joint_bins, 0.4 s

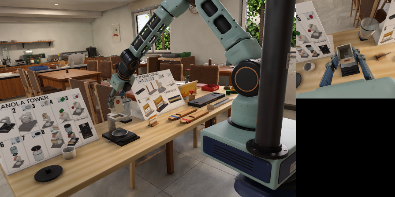R joints 0 34 26 107 94 -24 -96, 652 175 204, 64 2 -77, 15 -98 10, 49. Torso joints 372. Base. Camera -300 616 490, 80 -54 -26, -57 -82 -6

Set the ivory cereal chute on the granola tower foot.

124 133 123 131 109 130 148 63 128 128 128 128
